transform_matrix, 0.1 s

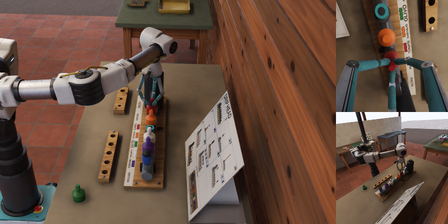R 627 66 146, -2 4 -100, -75 66 4, 9, tips 0 -11 198, 8 5 198, -10 7 198. Base. Camera 695 -1285 1024, 0 83 -56, 100 1 2
matrix: -0.658 -0.753 -0.019 0.627 -0.753 0.657 0.036 0.066 -0.015 0.038 -0.999 0.146; gripper: 0.009; thumb: 0.000 -0.011 0.198; index: 0.008 0.005 0.198; middle: -0.010 0.007 0.198
base: 0.000 0.000 0.000

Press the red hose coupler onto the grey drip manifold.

matrix: -0.658 -0.753 -0.018 0.628 -0.753 0.657 0.036 0.066 -0.015 0.038 -0.999 0.139; gripper: 0.024; thumb: 0.000 0.009 0.190; index: -0.020 -0.010 0.184; middle: 0.018 -0.013 0.183
